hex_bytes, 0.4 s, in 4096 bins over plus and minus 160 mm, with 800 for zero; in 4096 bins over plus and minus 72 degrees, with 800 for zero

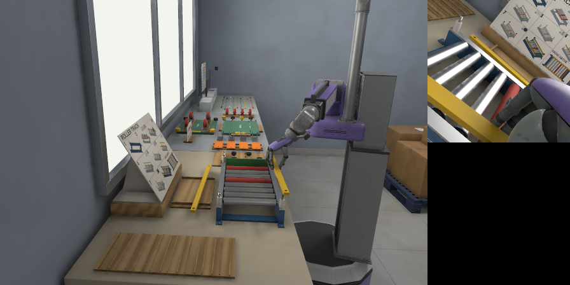R 272 496 1279, -2 100 -8, -100 -2 -3, 15, tips 15 33 122, 21 64 123, 4 63 122, -12 62 119, -28 63 108. Base. Camera 633, 0 29 96, 100 -1 0

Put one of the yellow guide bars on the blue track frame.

80280882D8227FE834FF2800800800800800800800800800800800800800800800800800800
